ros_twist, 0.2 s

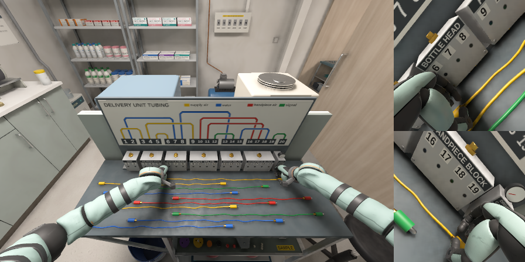R 486 -394 13, 0 0 -100, 100 2 0, 6, tips 14 26 90, 15 53 92, 5 37 63. L 490 151 10, 6 0 -100, -100 3 -6, 6, tips 14 -26 90, 15 -52 91, 5 -37 62. Base. Head 0 38. Camera 91 -1 643, 77 0 -64, 0 -100 0

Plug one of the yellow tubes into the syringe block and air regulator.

right_twist: {linear: {x: 0.000, y: 0.000, z: -0.049}, angular: {x: 0.00, y: 0.00, z: 0.00}}
right_gripper: {position: 0.006}
right_thumb: {thumb_x: 0.000, thumb_y: 0.000, thumb_z: 0.000}
right_index: {index_x: 0.000, index_y: 0.000, index_z: 0.000}
right_middle: {middle_x: 0.000, middle_y: 0.000, middle_z: 0.000}
left_twist: {linear: {x: -0.001, y: -0.004, z: -0.051}, angular: {x: 0.00, y: 0.00, z: 0.00}}
left_gripper: {position: 0.007}
left_thumb: {thumb_x: 0.000, thumb_y: 0.000, thumb_z: 0.000}
left_index: {index_x: 0.000, index_y: 0.000, index_z: 0.000}
left_middle: {middle_x: 0.000, middle_y: 0.000, middle_z: 0.000}
cmd_vel: {linear: {x: 0.000, y: 0.000}, angular: {z: 0.00}}
head: {pan: 0.00, tilt: 0.00}
